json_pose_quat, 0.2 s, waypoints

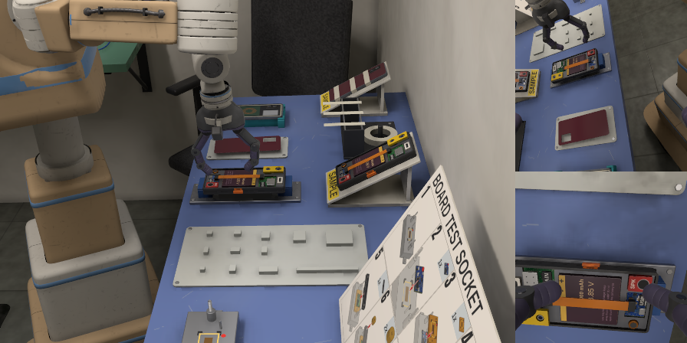R 306 -291 92, 7 1 -100, -91 40 -6, 64, tips 0 -40 141, 0 41 144. L 297 66 301, -10 -74 -67, -83 43 -35, 126, tips 0 75 146, 0 -74 147. Base. Camera -22 -1456 800, 27 81 -51, 93 -35 -6
{"right": {"position": [0.306, -0.291, 0.092], "rotation": [0.030, -0.546, 0.837, -0.014], "gripper": 0.064, "thumb": [0.000, -0.040, 0.141], "index": [0.000, 0.041, 0.144]}, "left": {"position": [0.297, 0.066, 0.301], "rotation": [0.233, 0.417, -0.812, 0.334], "gripper": 0.126, "thumb": [0.000, 0.075, 0.146], "index": [0.000, -0.074, 0.147]}, "base": [0.000, 0.000, 0.000]}

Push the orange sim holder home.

{"right": {"position": [0.320, -0.276, 0.131], "rotation": [0.053, -0.545, 0.836, -0.032], "gripper": 0.070, "thumb": [0.000, -0.044, 0.144], "index": [0.000, 0.043, 0.144]}, "left": {"rotation": [0.233, 0.417, -0.812, 0.335]}}
